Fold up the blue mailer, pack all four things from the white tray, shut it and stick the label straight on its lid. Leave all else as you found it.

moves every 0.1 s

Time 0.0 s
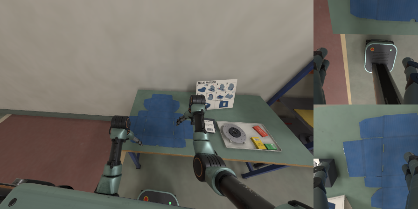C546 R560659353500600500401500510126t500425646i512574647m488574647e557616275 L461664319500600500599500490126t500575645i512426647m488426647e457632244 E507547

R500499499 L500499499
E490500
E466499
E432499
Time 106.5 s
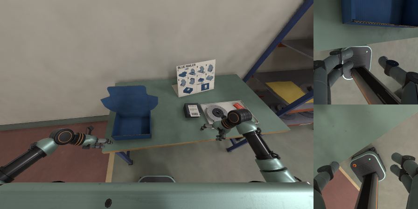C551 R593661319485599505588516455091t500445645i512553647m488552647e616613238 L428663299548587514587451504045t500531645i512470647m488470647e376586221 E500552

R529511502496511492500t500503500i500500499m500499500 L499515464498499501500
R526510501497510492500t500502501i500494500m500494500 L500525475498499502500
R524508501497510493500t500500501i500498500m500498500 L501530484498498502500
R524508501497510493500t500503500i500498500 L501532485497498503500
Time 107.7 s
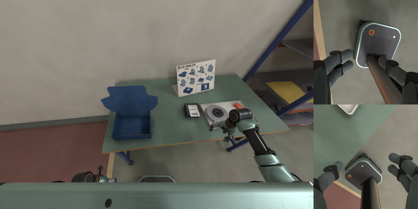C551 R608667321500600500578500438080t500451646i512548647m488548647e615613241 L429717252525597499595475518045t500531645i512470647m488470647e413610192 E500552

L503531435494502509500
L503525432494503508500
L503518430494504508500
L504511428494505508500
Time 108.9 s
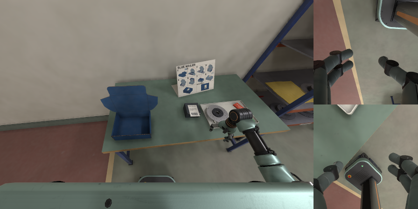C551 R608667321500600500578500438080t500451646i512548647m488548647e615613242 L435722181500597476600501501045t500531645i512470647m488470647e436591166 E500552

hold
hold
hold
L500500501
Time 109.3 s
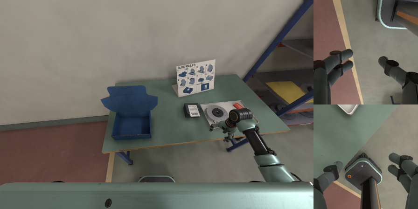C551 R608667321500600500578500438080t500451646i512548647m488548647e615613242 L435722181500597476600500501045t500531645i512470647m488470647e436591166 E500552

hold
hold
hold
B504500501
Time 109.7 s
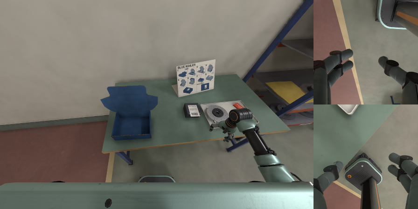C551 R608667321500600500578500438080t500451646i512548647m488548647e615613242 L435722181500597476600500501045t500531645i512470647m488470647e437591166 E500552

B514502503
B528504506
B542506509
B553507512
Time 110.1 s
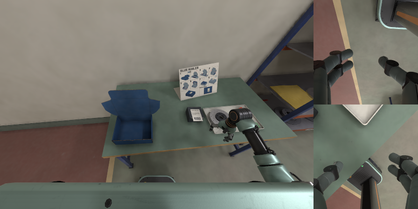C551 R608667322500600501578501438080t500451646i512548647m488548647e615613241 L435722183500597476600500501045t500531645i512470647m488470647e436592166 E500552

B559508513
B558507513
B553507512
B543506510
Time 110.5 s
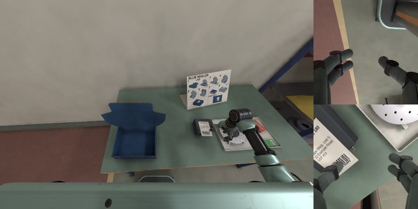C551 R608668320500600500578500438080t500451646i512548647m488548647e616613237 L435722180500597475600500501045t500531645i512470647m488470647e437591162 E500552

B531504507
B517502504
hold
hold
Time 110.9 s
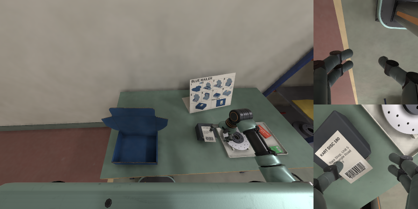C551 R608667320500600500578500438080t500451646i512548647m488548647e616613240 L435722180500597476600500501045t500531645i512470647m488470647e437591165 E500552

hold
hold
L499500503
hold
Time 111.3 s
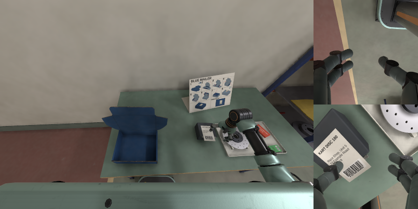C551 R608667321500600500578500438080t500451646i512548647m488548647e615613242 L435722181500597476600500501045t500531645i512470647m488470647e436592167 E500552

hold
hold
hold
R521504495500511500500
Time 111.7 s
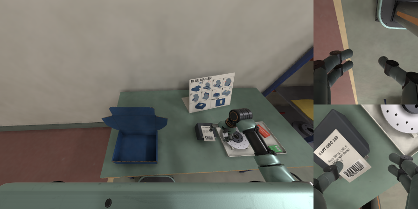C551 R609668321500600500577501436080t500451646i512548647m488548647e615613242 L435722181500597476600500501045t500531645i512470647m488470647e436592167 E500552

R543510492500523500500
R554513490500528500500
R553513490500527500500
R552512490500527500500
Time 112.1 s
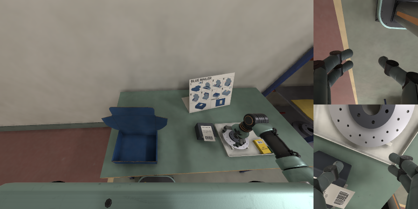C551 R629673317500600500550500414080t500451646i512548647m488548647e626602239 L435722181500597476600500501045t500531645i512470647m488470647e436592166 E500552

R552511491500527500500
R552512491500528499500
R547511491500525499500
R529506494501516499500
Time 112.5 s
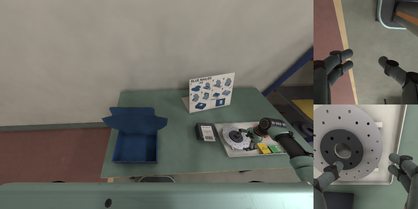C551 R653679313499600500509500400080t500451646i512548647m488548647e630597240 L435722181500597476600500501045t500531645i512470647m488470647e436592166 E500552

R509501498
hold
hold
hold
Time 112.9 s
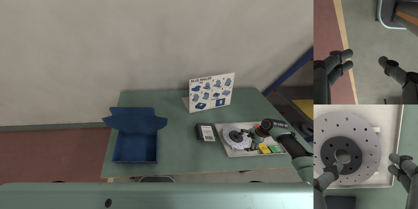C551 R654679313500600501507501400080t500451646i512548647m488548647e631597240 L435722181500597476600500501045t500531645i512470647m488470647e436592166 E500552

hold
hold
R499499501
hold
R499499501
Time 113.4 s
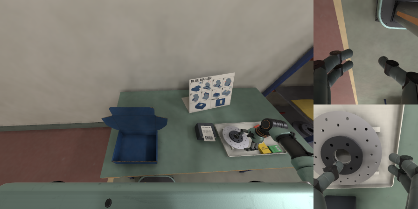C551 R654679313500600501508501400080t500451646i512548647m488548647e631597241 L435722181500597476600500501045t500531645i512470647m488470647e436592166 E500552

hold
hold
R501512499
R502524498
R500525498
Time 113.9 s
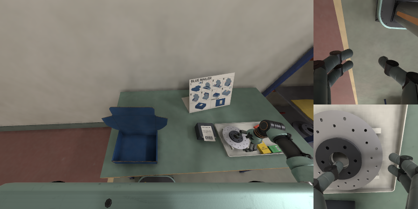C551 R654684313500600501508501400080t500451646i512548647m488548647e628600242 L435722181500597476600500501045t500531645i512470647m488470647e436592167 E500552

R500519499
R500516500500500500500
R499515500
R499509500
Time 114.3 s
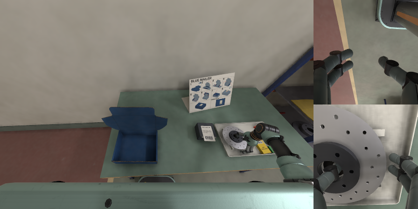C551 R654692313499600500508500400080t500451646i512548647m488548647e624605245 L435722181500597476600500501045t500531645i512470647m488470647e436592166 E500552

R499502500
hold
hold
Rt500505499i500496500m500496500
